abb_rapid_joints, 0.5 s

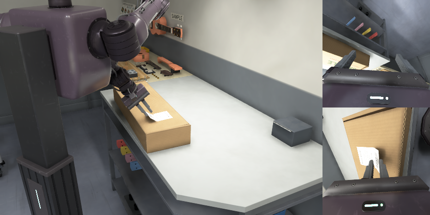R joints 108 -10 -132 124 -74 -17 167, 348 -106 130, 43 -33 -84, -68 50 -54, 14. L joints 57 110 -86 140 -37 -24 109, 347 362 173, 47 0 -88, 0 100 0, 110. Torso joints 803. Base. Camera -602 -801 683, 76 50 -41, 54 -84 -2
T_ROB_R: MoveAbsJ [108.1,-10.3,-132.4,124.1,-74.4,-16.7,167.3], vmax, fine, tool0;
T_ROB_R: g_MoveTo 14.0;
T_ROB_L: MoveAbsJ [57.2,110.1,-85.7,140.2,-37.0,-24.2,108.9], vmax, fine, tool0;
T_ROB_L: g_MoveTo 110.0;
Set_torso [803.1];
Set_base [0.0,0.0,0.0];

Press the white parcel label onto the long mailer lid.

T_ROB_R: MoveAbsJ [114.3,21.3,-138.0,120.6,-50.0,-2.9,126.9], vmax, fine, tool0;
T_ROB_R: g_MoveTo 47.0;
T_ROB_L: MoveAbsJ [57.2,110.2,-85.9,140.0,-36.6,-24.1,108.6], vmax, fine, tool0;
Set_base [0.0,0.1,0.0];
